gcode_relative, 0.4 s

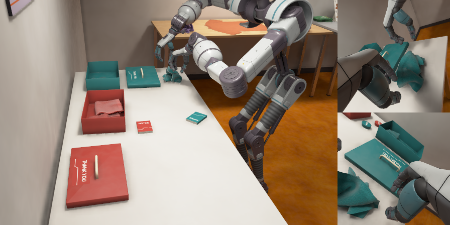R 524 -422 112, -11 0 -99, 99 -7 -11, 43, tips 21 26 153, 30 89 155, 6 90 154. L 512 -203 108, 5 -9 -99, -58 81 -10, 30, tips 22 -34 153, 30 -83 154, 6 -85 154. Base. Camera 1206 1530 789, -30 -83 -47, -94 33 2

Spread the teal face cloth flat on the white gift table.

T1 G91 G1 X-2.3 Y7.0 Z-14.0 A-0.1 B-2.9 C-2.8 S43.8
T2 G91 G1 X-11.5 Y-15.7 Z-16.6 A-4.6 B-3.9 C-8.1 S19.0
T2 M100 (thumb) 0.0 -0.3 -0.1
T2 M100 (index) 0.0 1.2 -0.2
T2 M100 (middle) 0.1 3.6 0.1
